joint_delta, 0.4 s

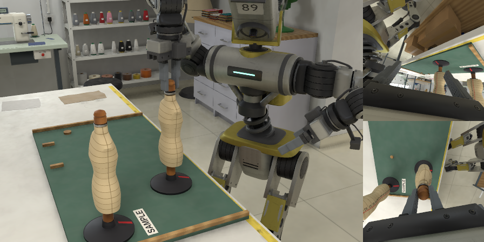R joints 149 11 -129 82 -30 85 148, 419 -63 306, 0 0 -100, -98 19 0, 26. L joints 92 101 -87 134 -45 68 -63, 265 222 158, 1 -74 -67, 100 1 1, 105. Torso joints 382. Base. Camera 1236 532 613, -77 -52 -38, -56 83 0

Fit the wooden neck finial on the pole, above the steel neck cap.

R500500500500500500500512 B500500500
